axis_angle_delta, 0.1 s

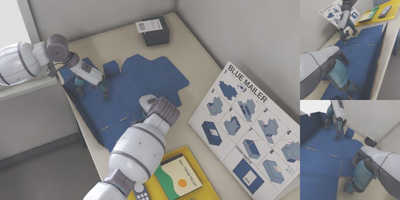R 790 -53 11, 3 9 -100, 40 91 10, 29, tips 24 24 133, 24 93 135, 8 54 93. L 685 176 22, 0 0 -100, -68 73 -1, 55, tips 21 -6 153, 21 -108 155, 8 -54 87. Base. Camera 300 -715 1141, 38 50 -77, 80 -61 0

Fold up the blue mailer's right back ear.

right position: 0.2 0.1 -0.6; rotation: -0.24 0.97 -0.05 0.1; gripper: 2.9; thumb: 0.0 0.0 0.0; index: 0.0 0.0 0.0; middle: 0.0 0.0 0.0
left position: -0.1 0.1 -1.6; rotation: -0.76 0.50 -0.42 0.2; gripper: 3.9; thumb: 0.1 -0.7 0.0; index: 0.1 0.6 0.0; middle: 0.0 0.0 -0.4
base: 0.0 0.0 0.0
